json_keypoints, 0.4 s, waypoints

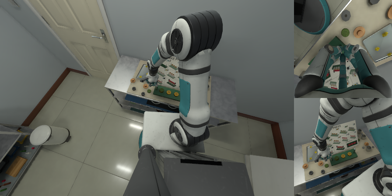R 476 175 164, 0 0 -100, 94 -35 0, 9, tips 0 -13 147, 13 -5 147, 6 8 148, -8 11 147, -13 -4 147. Base. Camera 2 191 919, 40 2 -92, 6 -100 0
{"arm": {"points": [475.7, 175.0, 284.0, 462.5, 180.1, 164.0, 489.5, 170.1, 164.0], "thumb": [0.0, -13.1, 146.8], "index": [13.2, -4.7, 147.2], "middle": [6.3, 8.5, 148.4], "ring": [-8.3, 10.7, 147.1], "little": [-13.2, -4.1, 146.8]}, "base": [0.0, 0.0, 0.000]}

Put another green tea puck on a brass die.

{"arm": {"points": [467.2, 202.8, 239.3, 438.0, 214.0, 119.2, 497.2, 191.4, 119.5], "thumb": [0.0, -31.2, 146.6], "index": [30.1, -9.8, 146.8], "middle": [18.7, 25.6, 146.5], "ring": [-18.1, 25.1, 146.7], "little": [-30.0, -9.7, 146.4]}, "base": [-0.1, -0.1, 0.000]}
